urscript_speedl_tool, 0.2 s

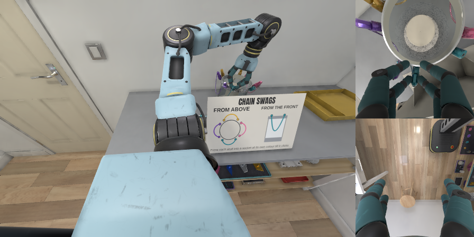R 311 157 -546, 0 100 0, -7 0 100, 112, tips 19 -66 131, 19 66 131, -19 66 131, -19 -66 131. L 276 296 517, -8 99 8, 90 11 -42, 19, tips 19 17 131, 19 -18 131, -19 -12 133, -19 13 133. Base. Head 86 46. Camera 516, 0 72 69, 100 0 0

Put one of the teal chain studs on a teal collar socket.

speedl(in_tool([0.000, 0.000, 0.000, 0.00, 0.00, 0.00]), a=5) # right
rq_move(0) # right
set_thumb([0.000, 0.000, 0.000]) # right
set_index([0.000, 0.000, 0.000]) # right
set_middle([0.000, 0.000, 0.000]) # right
set_ring([0.000, 0.000, 0.000]) # right
speedl(in_tool([0.000, 0.000, 0.000, 0.00, 0.00, 0.00]), a=5) # left
rq_move(212) # left
set_thumb([0.000, 0.000, 0.000]) # left
set_index([0.000, 0.000, 0.000]) # left
set_middle([0.000, -0.078, 0.035]) # left
set_ring([0.000, 0.079, 0.035]) # left
set_base([0.000, 0.000, 0.00])
set_head([0.00, 0.00])
